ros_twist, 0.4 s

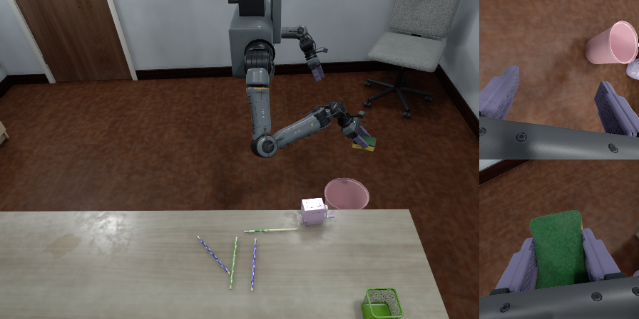R 522 -291 673, 71 -19 -67, -26 -97 0, 54. L 349 349 611, 44 -43 -79, -27 -90 34, 94. Base. Camera 178 -1547 1768, -14 70 -70, 99 12 -7

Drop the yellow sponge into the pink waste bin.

right_twist: {linear: {x: -0.007, y: 0.010, z: -0.106}, angular: {x: 0.01, y: 0.02, z: 0.08}}
right_gripper: {position: 0.053}
left_twist: {linear: {x: 0.000, y: 0.000, z: 0.000}, angular: {x: 0.00, y: 0.00, z: 0.00}}
left_gripper: {position: 0.094}
cmd_vel: {linear: {x: 0.000, y: 0.000}, angular: {z: 0.000}}
